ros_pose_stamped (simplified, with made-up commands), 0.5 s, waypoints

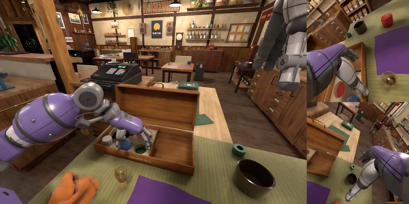R 419 -23 429, 0 0 -100, 100 0 0, 96, tips 15 -12 123, 21 106 124, 4 106 125, -13 107 122. L 413 249 134, 0 0 -100, -58 82 0, 90, tips 15 6 125, 23 -100 126, 7 -99 125, -10 -40 66. Base. Head 29 28. Camera 187 44 466, 78 43 -46, 48 -88 0
right_pose: {position: {x: 0.4192, y: -0.0234, z: 0.4294}, orientation: {x: 0.707, y: 0.707, z: 0.000, w: 0.000}}
right_gripper: {position: 0.0960}
right_thumb: {thumb_x: 0.0149, thumb_y: -0.0121, thumb_z: 0.1231}
right_index: {index_x: 0.0211, index_y: 0.1056, index_z: 0.1242}
right_middle: {middle_x: 0.0039, middle_y: 0.1063, middle_z: 0.1253}
right_ring: {ring_x: -0.0126, ring_y: 0.1067, ring_z: 0.1216}
left_pose: {position: {x: 0.4130, y: 0.2490, z: 0.1340}, orientation: {x: -0.304, y: 0.953, z: 0.002, w: 0.001}}
left_gripper: {position: 0.0903}
left_thumb: {thumb_x: 0.0148, thumb_y: 0.0056, thumb_z: 0.1247}
left_index: {index_x: 0.0234, index_y: -0.0998, index_z: 0.1258}
left_middle: {middle_x: 0.0065, middle_y: -0.0994, middle_z: 0.1255}
left_ring: {ring_x: -0.0101, ring_y: -0.0404, ring_z: 0.0662}
base: {forward: 0.0000, left: 0.0000, turn_left: 0.000}
head: {pan: 0.500, tilt: 0.482}

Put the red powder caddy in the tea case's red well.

right_pose: {position: {x: 0.4191, y: -0.0236, z: 0.4296}, orientation: {x: 0.707, y: 0.707, z: 0.000, w: 0.000}}
left_pose: {position: {x: 0.3953, y: 0.1320, z: 0.1284}, orientation: {x: -0.244, y: 0.970, z: 0.000, w: 0.002}}
left_gripper: {position: 0.0901}
left_thumb: {thumb_x: 0.0149, thumb_y: 0.0056, thumb_z: 0.1247}
left_index: {index_x: 0.0233, index_y: -0.0997, index_z: 0.1259}
left_middle: {middle_x: 0.0065, middle_y: -0.0997, middle_z: 0.1255}
